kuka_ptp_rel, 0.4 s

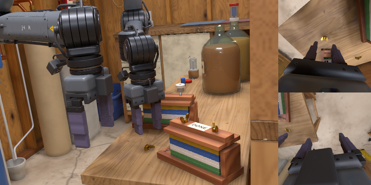R joints -39 -1 6 131 57 -94 -62, 170 -340 872, 0 0 -100, 0 -100 0, 94. L joints 0 -2 -70 86 16 -88 14, 197 -122 792, 1 0 -100, 64 77 0, 46. Torso joints 618. Base. Camera 495 -854 1111, -38 89 -27, 93 36 -10

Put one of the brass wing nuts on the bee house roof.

R: PTP_REL {A1 0.01, A2 0.05, A3 -0.07, A4 0.00, A5 0.00, A6 -0.01, A7 0.09}
L: PTP_REL {A1 -1.32, A2 -1.74, A3 2.10, A4 -6.26, A5 1.23, A6 5.36, A7 2.06}
